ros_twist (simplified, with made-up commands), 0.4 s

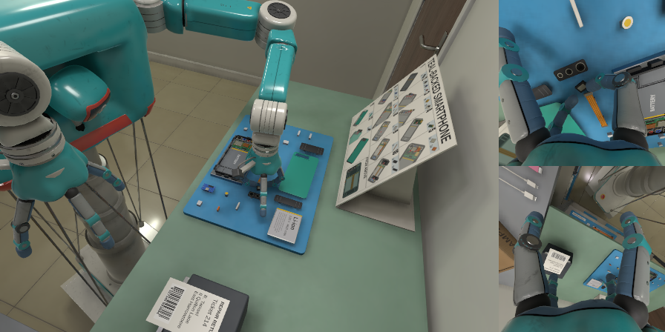R 356 -150 223, 0 0 -100, 0 100 0, 126, tips 0 -73 123, 72 0 123, 0 72 123, -72 0 123. L 448 223 21, 1 0 -100, -80 -61 -1, 21, tips 0 17 111, 96 0 108, 0 -17 112, -96 0 109. Camera 692 -221 592, -38 60 -70, 81 59 6

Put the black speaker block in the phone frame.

right_twist: {linear: {x: 0.000, y: 0.000, z: 0.000}, angular: {x: 0.00, y: 0.00, z: 0.00}}
right_gripper: {position: 0.126}
right_thumb: {thumb_x: 0.000, thumb_y: 0.000, thumb_z: 0.000}
right_index: {index_x: 0.000, index_y: 0.000, index_z: 0.000}
right_middle: {middle_x: 0.000, middle_y: 0.000, middle_z: 0.000}
right_ring: {ring_x: 0.000, ring_y: 0.000, ring_z: 0.000}
left_twist: {linear: {x: -0.001, y: -0.002, z: -0.020}, angular: {x: 0.01, y: 0.03, z: -0.02}}
left_gripper: {position: 0.020}
left_thumb: {thumb_x: 0.000, thumb_y: 0.000, thumb_z: 0.000}
left_index: {index_x: 0.000, index_y: 0.000, index_z: 0.000}
left_middle: {middle_x: 0.000, middle_y: 0.000, middle_z: 0.000}
left_ring: {ring_x: 0.000, ring_y: 0.000, ring_z: 0.000}
